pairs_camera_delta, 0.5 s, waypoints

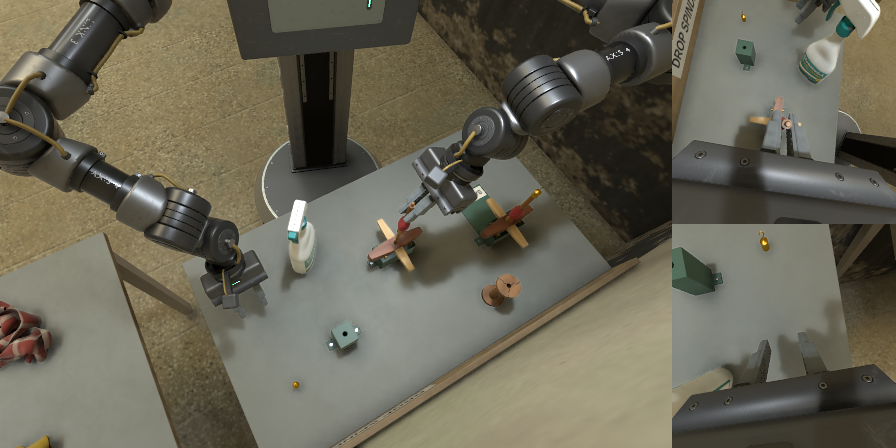R -174 168 807, 19 70 69, -86 46 -23, 39. L 136 -22 727, -50 54 68, -43 -83 36, 9. Base. Camera 1604, 2 -40 -92

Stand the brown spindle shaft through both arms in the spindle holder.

R: position x=+2 y=+87 z=-13 rotation rx=-1.5 ry=+0.8 rz=-0.4 | L: position x=+0 y=+1 z=+1 grip=-9 | base forward=+0 left=+0 turn_left=+0.0
